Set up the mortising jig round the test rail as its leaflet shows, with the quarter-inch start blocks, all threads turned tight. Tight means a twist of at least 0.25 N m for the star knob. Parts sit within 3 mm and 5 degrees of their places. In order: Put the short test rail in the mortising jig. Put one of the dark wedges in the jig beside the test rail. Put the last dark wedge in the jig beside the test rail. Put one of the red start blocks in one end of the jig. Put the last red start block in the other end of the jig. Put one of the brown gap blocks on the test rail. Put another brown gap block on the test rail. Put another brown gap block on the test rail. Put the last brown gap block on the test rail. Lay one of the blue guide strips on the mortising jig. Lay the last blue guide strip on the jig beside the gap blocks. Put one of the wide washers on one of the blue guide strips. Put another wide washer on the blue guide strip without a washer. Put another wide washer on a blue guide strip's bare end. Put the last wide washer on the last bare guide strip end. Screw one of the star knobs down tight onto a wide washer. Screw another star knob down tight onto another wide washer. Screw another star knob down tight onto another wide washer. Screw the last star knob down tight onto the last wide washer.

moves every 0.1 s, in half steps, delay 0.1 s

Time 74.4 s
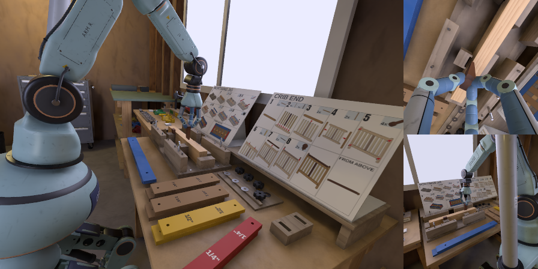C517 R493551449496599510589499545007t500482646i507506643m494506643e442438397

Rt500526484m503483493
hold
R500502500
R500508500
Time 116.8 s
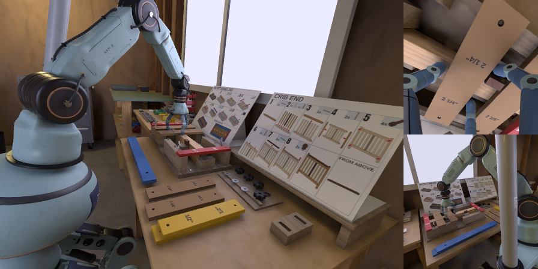C517 R477567487501600500455500589085t500447647i543525646m458525646e445453424

R500496498t500501500i502501500
R500476494
R502456486
R507456454
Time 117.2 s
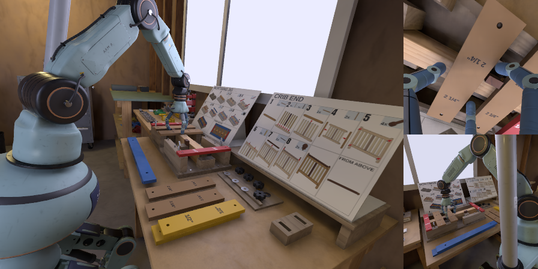C517 R477564486502600500455500589088t500448647i545526646m455526646e445452423

R512470420
R517480404
R517484402
R517486400
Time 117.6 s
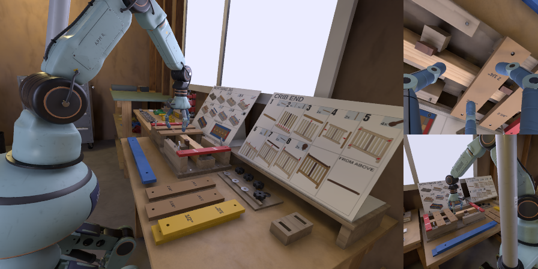C517 R480558468502600501455500589088t500448647i545526646m455526646e442444411

R515486400
R515486400
R517486400
R517488402
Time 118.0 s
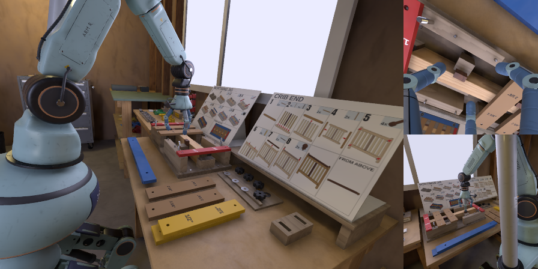C517 R483554446502600501455500589088t500448647i545526646m455526646e438437398

R517492402
R517496400
R517498400498500502500
R517502402
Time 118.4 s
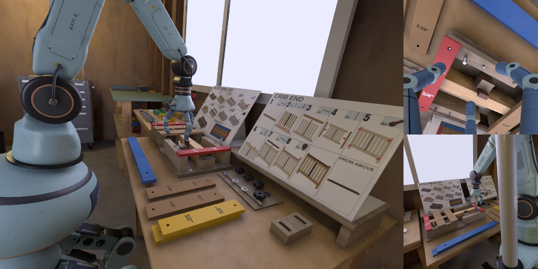C517 R487553424501600501455500589088t500448647i545526646m455526646e433433388

R517506400
R517516400
R517524404
R517536410
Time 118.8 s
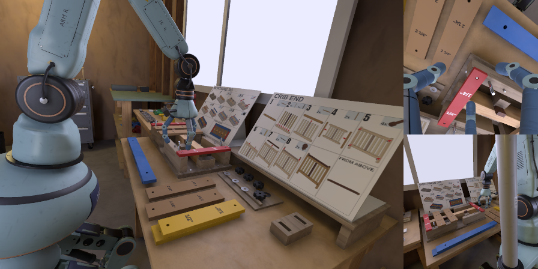C517 R490555402501600501455499589088t500448647i545526646m455526646e431431384

R517546414
R514558418
R512564424
R512568426
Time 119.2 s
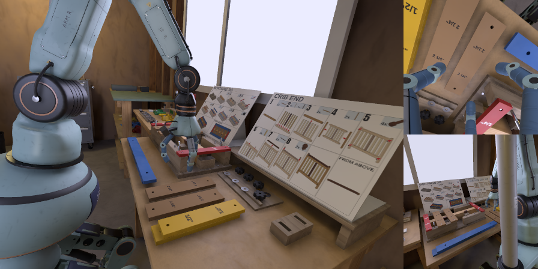C517 R493566384500600501455499589088t500448647i545526646m455526646e439434383

R512568430
R510556444
R507540460
R505524478
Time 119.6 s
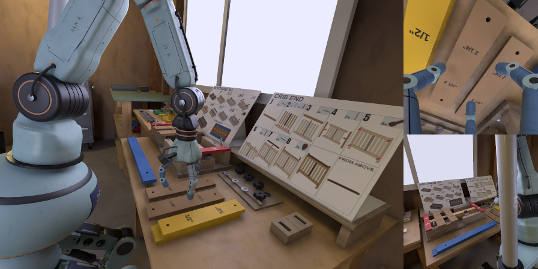C517 R495579370500600501455500589088t500448647i545526646m455526646e453440379

hold
hold
hold
R500514500
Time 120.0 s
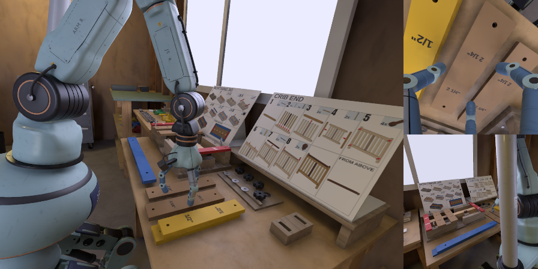C517 R496581368501600500455500589088t500448647i545526646m455526646e456442378

R500530500
R500534500
R500528500
R500514500
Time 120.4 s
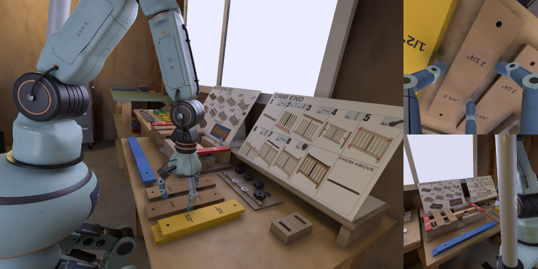C517 R496587368501600500455500589088t500448647i545526646m455526646e460445377

R500504500
hold
Rt500506499i495497500m505497500
Rt500512499i489494500m511494500
Rt500512500m511494500
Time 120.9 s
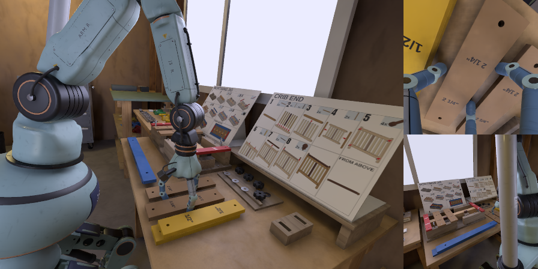C517 R496588368501600500455500589082t500451646i543525646m457525646e462446377

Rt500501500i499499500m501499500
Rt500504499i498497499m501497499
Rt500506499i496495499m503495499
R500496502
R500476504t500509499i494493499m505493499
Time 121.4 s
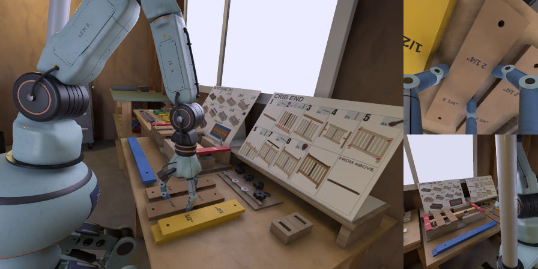C517 R496588368501600500455500589073t500454646i538523646m463523646e462446377

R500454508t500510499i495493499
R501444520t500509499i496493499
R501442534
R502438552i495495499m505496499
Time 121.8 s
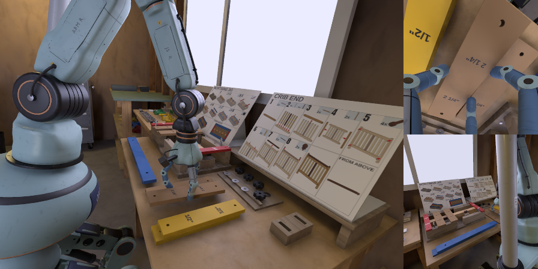C517 R496578372501600500455501589068t500454647i536522646m466520646e454441379

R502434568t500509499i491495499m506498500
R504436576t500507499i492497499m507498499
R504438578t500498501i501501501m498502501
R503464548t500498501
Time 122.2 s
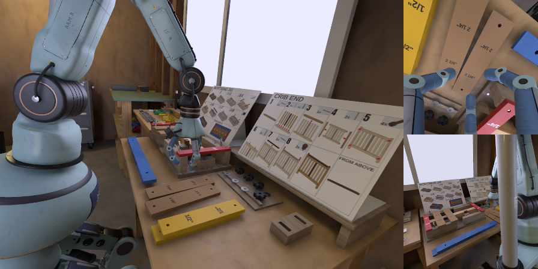C517 R496564387501600499455501589049t500466645i528516645m472516645e441435383

Rt500497501
Rm498501501
R500500500500500500500t500497500i504502500m497501500
R492488500t500486500i514508500m487507500
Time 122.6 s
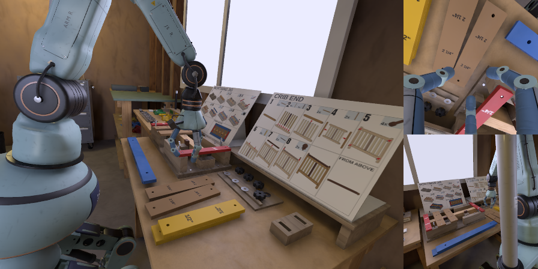C517 R497561391501600500455501589058t500462646i532518646m468519646e438434383

R482474499500496500500t500485500m487508500
R468496497500494500500i510506500
R456542497502492502500m495503500
R466574497
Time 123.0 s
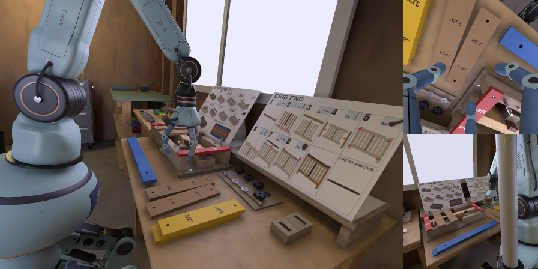C517 R491560391501600500452501588088t500448646i545526646m455526646e434432383

R486586500500498500500
R496580500
R500564500
R500540500
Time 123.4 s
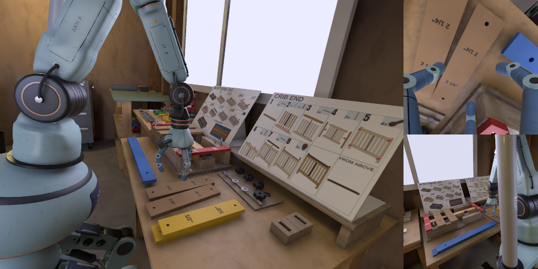C517 R488577390500600500450500587090t500447646i546526646m454527646e446437385

R500516500
R498502500
hold
hold
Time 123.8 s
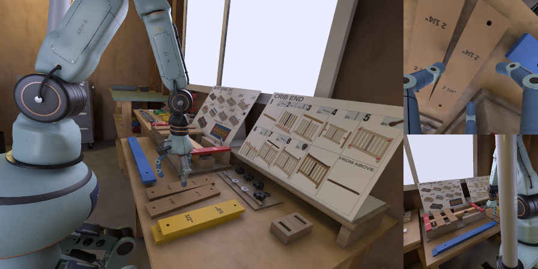C517 R488581390501600500450500587090t500447646i546526646m454527646e451440386

R500510500
R500524500
R500524500
R502516500
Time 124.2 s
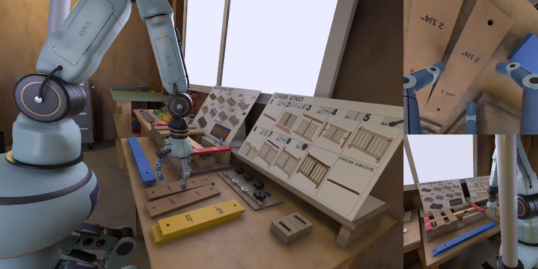C517 R488584390501600500450500587090t500447646i546526646m454527646e453441387

R502510498
R502504496
R502504494
R502504492
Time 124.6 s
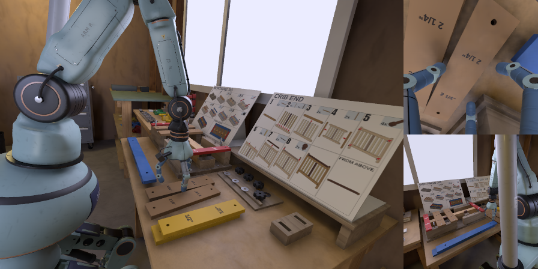C517 R489586390501600500450501587089t500448646i546526646m454527646e455443387

R504504492t500497501
R504504494
Rt500495501
R502506498t500494501
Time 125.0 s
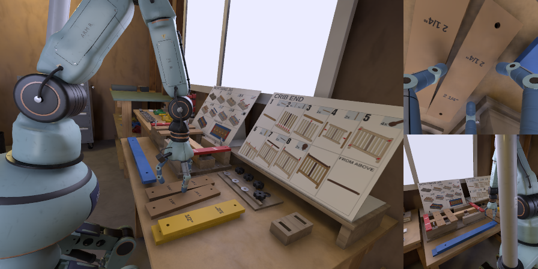C517 R489586389501600499450501587087t500450646i546526646m454527646e456443387

Rt500494501
Rt500493501
R500504500
R500492498t500493500
